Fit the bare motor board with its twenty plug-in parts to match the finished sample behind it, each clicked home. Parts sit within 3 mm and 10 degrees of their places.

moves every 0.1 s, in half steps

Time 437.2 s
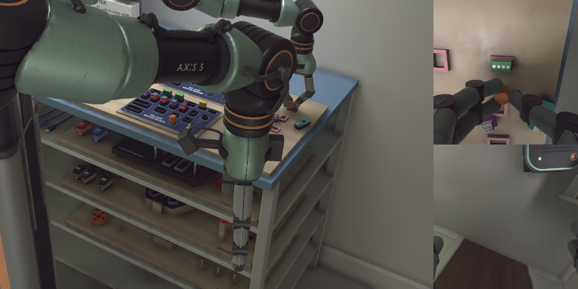C534 R510627401500600500500500600126t500425646i512574647m488574647e450544354 L558684588500600500586500449006t500511645i512489646m488488646e482606575

L462466485500532500500
L439478475500552500500
L419484468501570501500
L407490463500580503500
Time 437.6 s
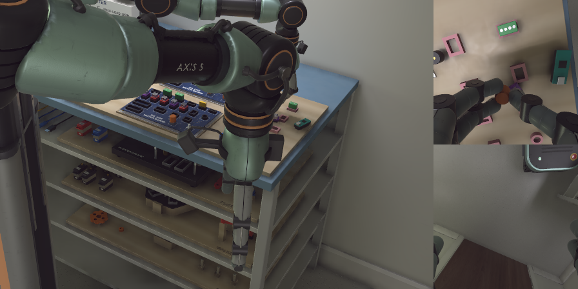C534 R510627401500600500500500600126t500425646i512574647m488574647e450544354 L545679582500600501560501420006t500511645i512489646m488488646e468611576

L399494457500588503500t500494497i500505498
L396496457501592501500t500494498m500506498
L399498457501590501500
L400498459501588501500
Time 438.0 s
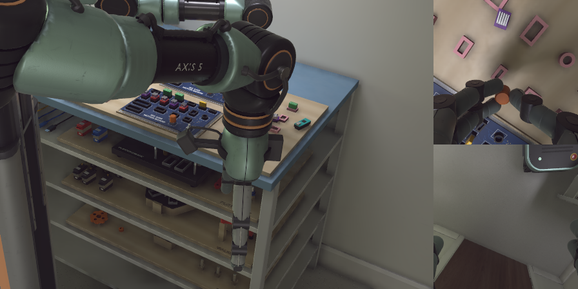C534 R510627401500600500500500600126t500425646i512574647m488574647e450544354 L525679573500600502501502400006t500512645i512489646m488488646e447615574

L399500457501590501500
L396502457503592500500t500494498i500504499m500505498
L400504459501590499500t500495498i500503499
L403504461501586499500
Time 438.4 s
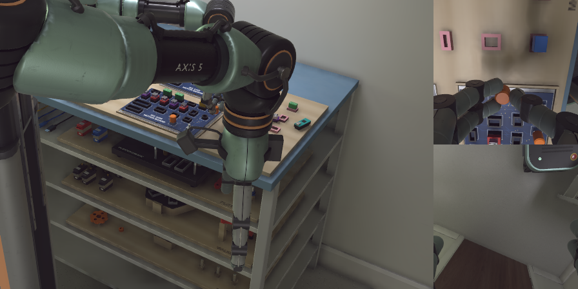C534 R510627401500600500500500600126t500425646i512574647m488574647e450544354 L504679564503600503442504419006t500512645i512489646m488488646e426614568

L413506465501578499500t500496498m500504499
L426508471500564500500i500503499
L448512480500546500500
L474516490500524500500t500497499i500502499m500503499
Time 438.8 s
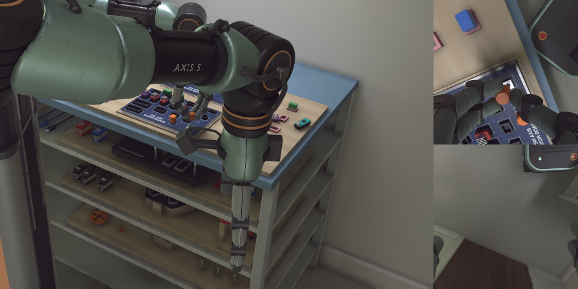C534 R509627400500600500500500600126t500425646i512574647m488574647e450544354 L491681558505600503414505449006t500512645i512489646m488488647e411610561

L490520496
L499514501
hold
hold
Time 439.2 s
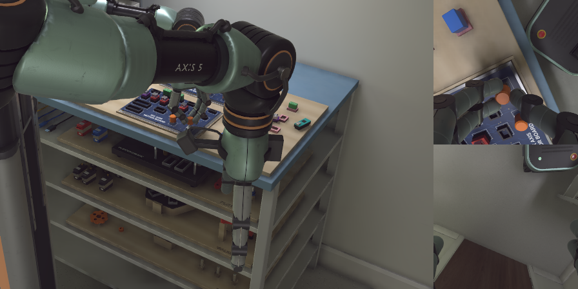C534 R510627401500600500500500600126t500425646i512574647m488574647e450544354 L491683558505600502414505450007t500512645i512489646m488488647e410609560

hold
L497500503
L496504504499500501500
L496506504
L497508506
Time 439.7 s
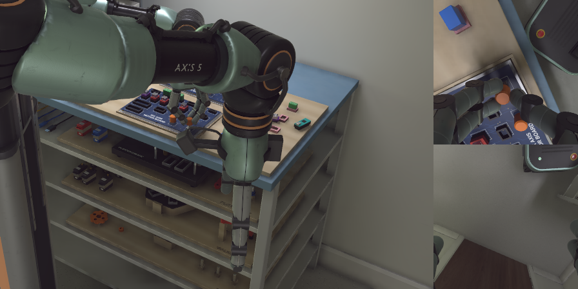C534 R510627400500600500500500600126t500425646i512574647m488574647e450544354 L491684559504600502414504450007t500512645i512489646m488488647e411609561

L499510504
L499510501
hold
L499502501
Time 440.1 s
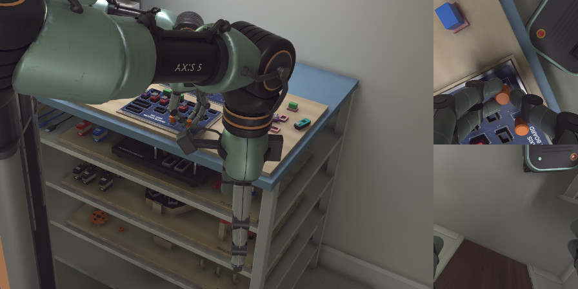C534 R510627400500600500500500600126t500425646i512574647m488574647e450544354 L491686559504600502414504450007t500512645i512489646m488488647e411610561

L499500501
hold
Lt500498499i500501500
L499500501t500499500m500501500
L499502501t500501500i500499500m500499500
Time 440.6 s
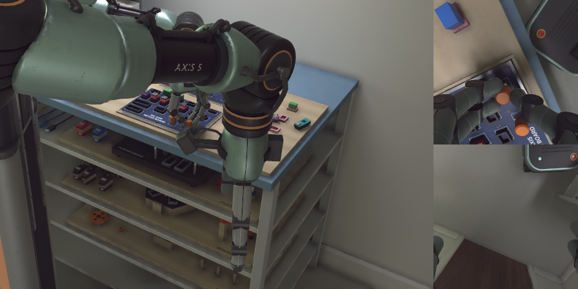C534 R510627400500600500500500600126t500425646i512574647m488574647e450544354 L491686559504600502414504450008t500513645i512489646m488487647e411610561

Lt500502500i500498500m500498500
Lt500503500i500496500m500496500
Lt500504500i500496500m500496500
L500496503
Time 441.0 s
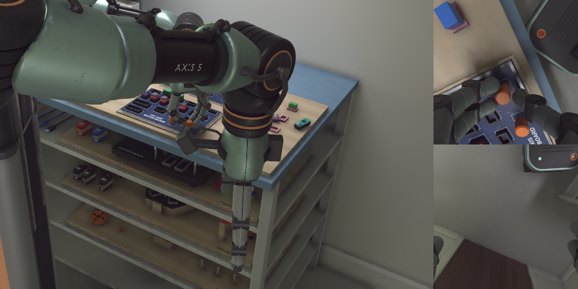C534 R510627400500600500500500600126t500425646i512574647m488574647e450544354 L491686559504600502414504450015t500516646i512485646m488484647e411610561

L501486501t500503500i500498500
L501478501501500499500i500498500
L507476507504500496500
L516482512505500491500
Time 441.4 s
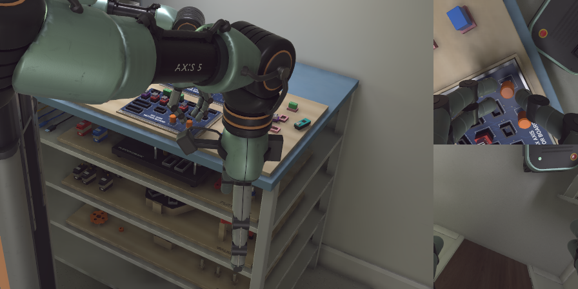C534 R510627400500600500500500600126t500425646i512574647m488574647e450544354 L492683560506600504414507450018t500518646i512483646m488483647e411609561

L519490515505500488500
L516498512
L507506507503500497500
L503512503501500499500
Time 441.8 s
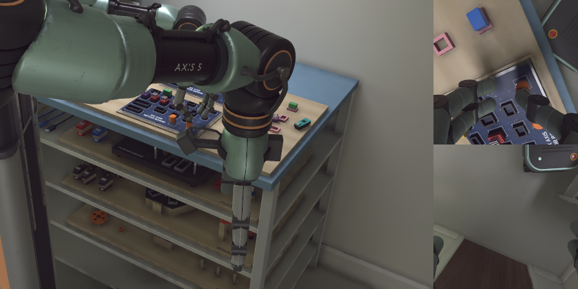C534 R510627401500600500500500600126t500425646i512574647m488574647e450544354 L495682561510599506414512450018t500518645i512483646m488483647e411610562

L496520499
L493530499
L494528500t500503502
hold
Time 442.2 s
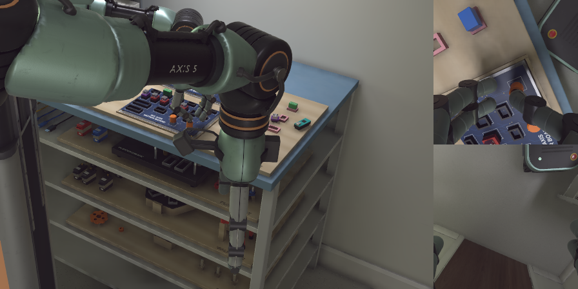C534 R509627400500600500500500600126t500425646i512574647m488574647e450544354 L493684561510599506414512450012t500512642i512483646m488483647e411609561

Lt500509505
L503522505t500511506
L502518504t500512507
L500504503t500513507
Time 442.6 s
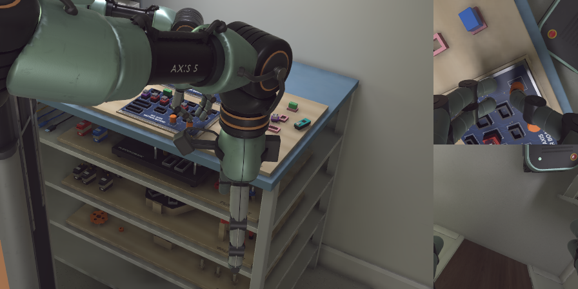C534 R509627400500600500500500600126t500425646i512574647m488574647e450544354 L494683561510599506414512450013t500513643i512483646m488483647e411609561

L500490503t500514507
L515484511499496501500t500514506
L536484519499490501500t500512503
L567486533499484501500t500499499
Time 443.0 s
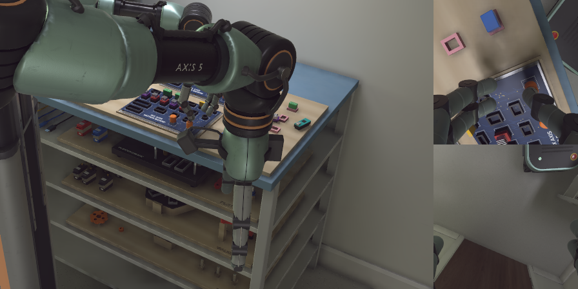C534 R510627401500600500500500600126t500425646i512574647m488574647e451544354 L499681563509599506416511447027t500527649i512483646m488483647e414611564

L589490545497480503500t500493497
L608492557496476504500t500492497
L614496559496474504500
L619496562496472504500
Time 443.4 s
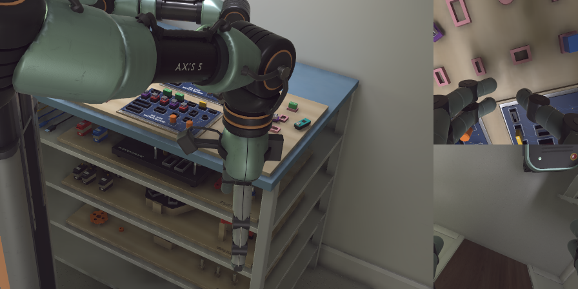C534 R510627401500600500500500600126t500425646i512574647m488574647e450544354 L521680574505600504426507433020t500519646i512483646m488483647e435614574

L618496560496474504500t500499499
L614498559496474504500
L612500561496474502500
L608502557496474502500
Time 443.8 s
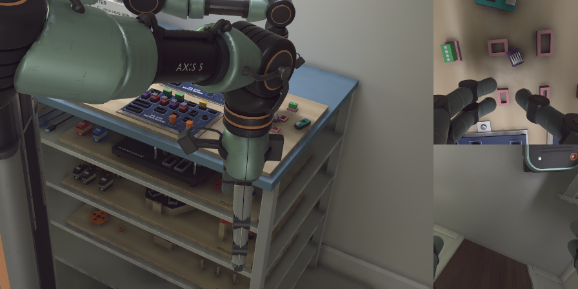C534 R510627401500600500500500600126t500425646i512574647m488574647e450544354 L544680587501600502440502420019t500519645i512483646m488483647e462612578

L601506553496478502500
L582512541497482500500
L554516530500488500500
L526518516500494500500
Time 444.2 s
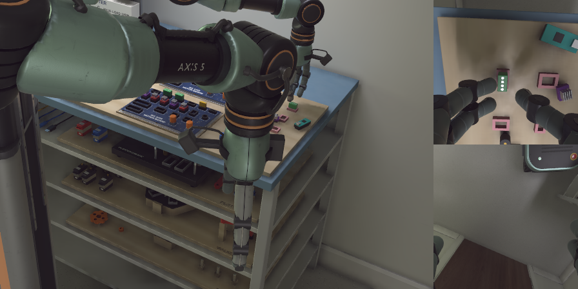C534 R510627401500600500500500600126t500425646i512574647m488574647e450544354 L560683595500600500450500414019t500519645i512483646m488483647e483604578

L506518505
hold
hold
L497500500
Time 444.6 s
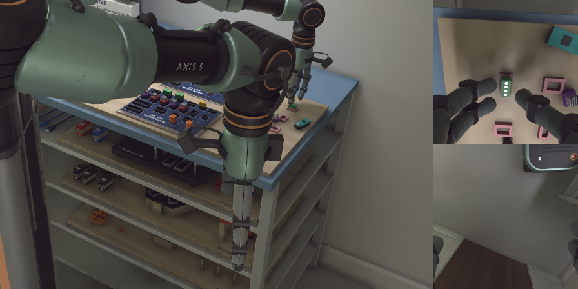C534 R510627401500600500500500600126t500425646i512574647m488574647e450544354 L560685595500600500450500414019t500519645i512483646m488483647e486603578

hold
hold
L500504500
L500510500
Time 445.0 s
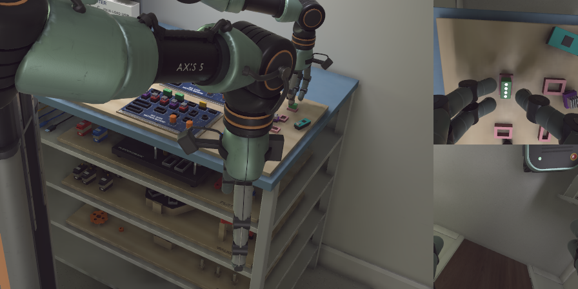C534 R510627401500600500500500600126t500425646i512574647m488574647e450544354 L560686595500600500450500414019t500519645i512483646m488483647e486603578

L499516499
L499518499
L497514500
L499510501
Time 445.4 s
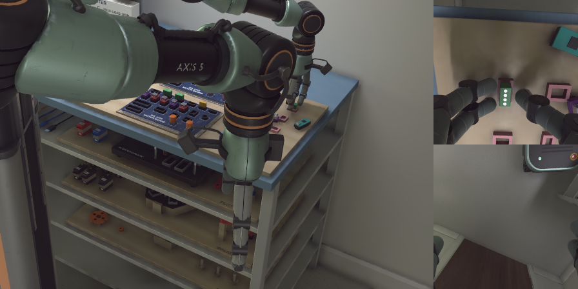C534 R510627401500600500500500600126t500425646i512574647m488574647e450544354 L560689594500600500450500414019t500519645i512483646m488483647e488602577

hold
hold
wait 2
L496498502t500496500i500503501m500505500
Lt500495500i500504501
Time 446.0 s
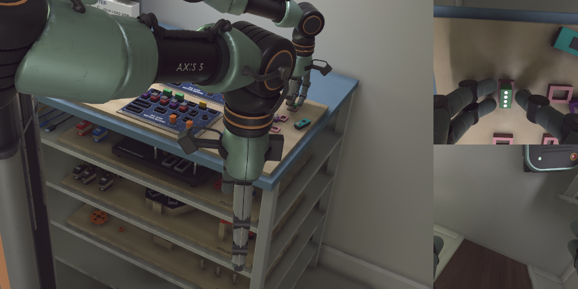C534 R510627401500600500500500600126t500425646i512574647m488574647e450544354 L560690594500600500450500414018t500518645i512483646m488483647e488601576

Li500504500m500505500
Lt500495500i500506500m500505500
L499498501500498500500t500495498i500505498m500505498
L499496501t500485493i500512495m500512495
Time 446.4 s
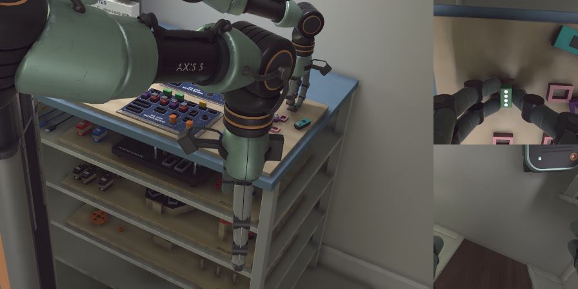C534 R510627401500600500500500600126t500425646i512574647m488574647e450544354 L560690595500600500450500413009t500514646i512487647m488488647e488601577

L497492500t500476487i500519491m500519491
L497484500t500479488i500517492m500517492
L497468500t500479489
L494456500t500480490
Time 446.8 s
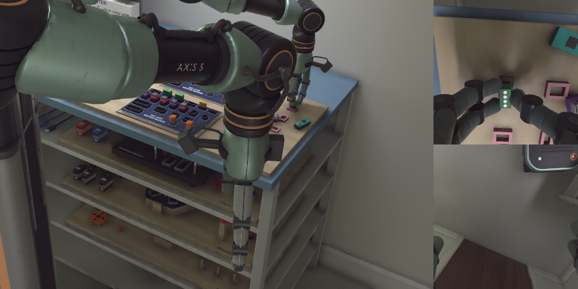C534 R510627401500600500500500600126t500425646i512574647m488574647e450544354 L560686595500600500450500413006t500512644i512488646m488489646e486602577

L479456500
L456466498501500499500m500518492
L426476495
L403484494501502499500
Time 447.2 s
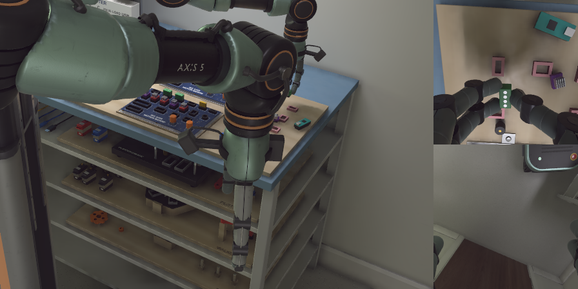C534 R510627401500600500500500600126t500425646i512574647m488574647e450544354 L553679594501600501450501413006t500512644i512488646m488489646e474607581

L386488495503502500500
L382494494503500500500
L381498492501500499500
L381500492501500499500
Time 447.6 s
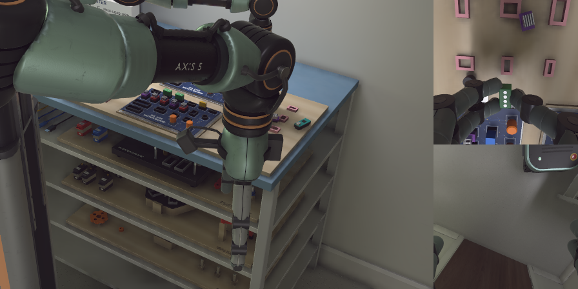C534 R510627401500600500500500600126t500425646i512574647m488574647e450544354 L529678592502600503450504414006t500512644i512488646m488489646e449609588

L378500492503500500500
L383502492503500500500
L386504492501500499500
L396506493501500499500
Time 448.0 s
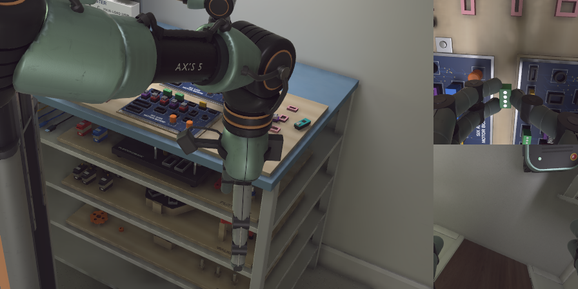C534 R510627401500600500500500600126t500425646i512574647m488574647e450544354 L505678590503600505450506414006t500512644i512488646m488489646e426602597

L416510495
L440514498
L467522500
L487526499
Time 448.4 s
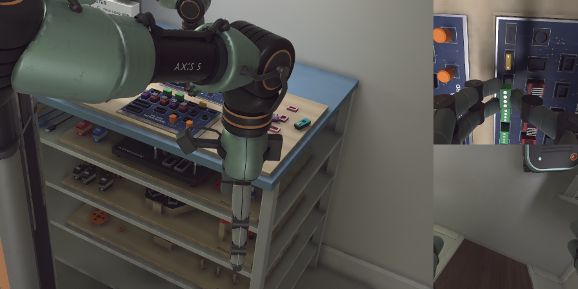C534 R509627401500600500500500600126t500425646i512574647m488574647e450544354 L492681589503600506450507414006t500512644i512488646m488489646e416596599

L499522499
L500516500
hold
hold
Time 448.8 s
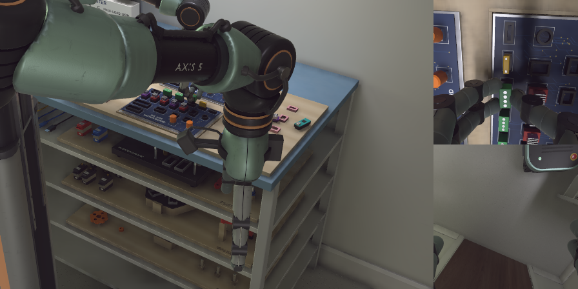C534 R510627401500600500500500600126t500425646i512574647m488574647e450544354 L492685589503600505450506414006t500512644i512488646m488489646e417599596

hold
L499502501501506499500
L497504503500510500500
L495506503500508500500
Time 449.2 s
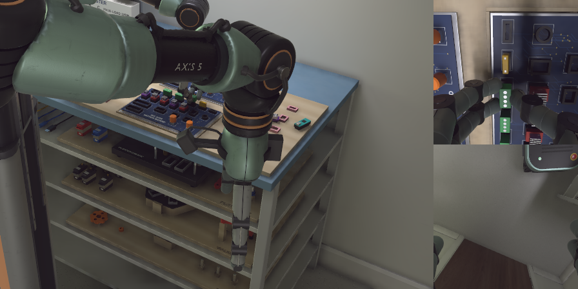C534 R510627401500600500500500600126t500425646i512574647m488574647e450544354 L492686589503600505446506416006t500512644i512488646m488489646e416599596

L495508503
L496508502t500481491m500517492
hold
hold
L500500500
